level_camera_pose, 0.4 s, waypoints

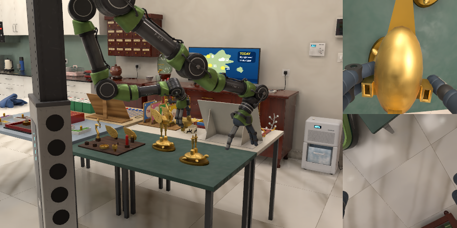R 306 439 1424, 0 100 0, 88 0 47, 126, tips 0 -75 146, 12 74 147, -12 74 147. L 73 434 1830, 10 98 19, 50 -21 84, 65, tips 0 42 145, 12 -34 146, -12 -46 146. Base. Camera 1377, 0 21 98, 100 -1 0
R577610606500600500588500547126t500500500i500500500m500500500 L518609708510598519550479584065t500500500i500500500m500500500 B500500500

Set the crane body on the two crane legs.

L533611701499600498555502584050t500471493i500524494m500526497
